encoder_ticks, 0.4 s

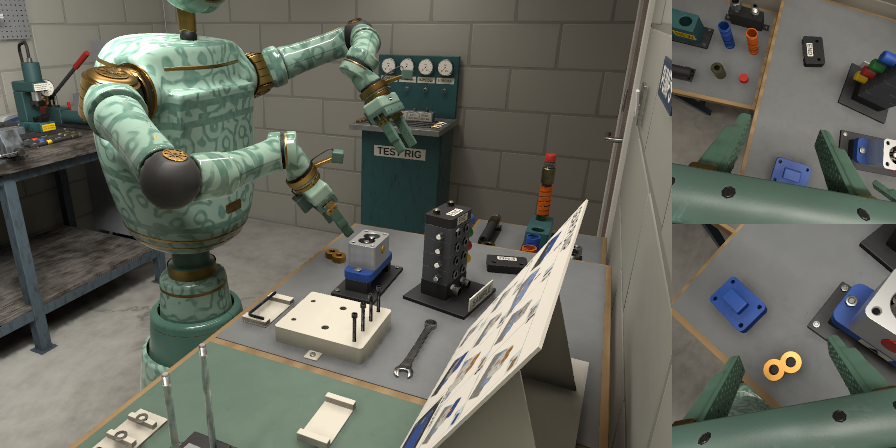R joints 77 32 -90 121 67 -75 -113, 433 -7 90, 38 43 -82, 76 -65 1, 85. L joints 122 44 -113 121 -135 81 59, 518 179 236, 57 -1 -82, 0 -100 1, 67. Torso joints 349. Base. Camera 908 -1000 506, -41 84 -35, 90 43 0
2924,2414,1021,3428,2814,1189,758,85,3440,2552,766,3428,511,2975,2721,67,349,0,0,2048

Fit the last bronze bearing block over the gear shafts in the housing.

2888,2426,997,3381,2810,1326,529,85,3440,2552,766,3428,510,2975,2721,67,349,0,0,2048
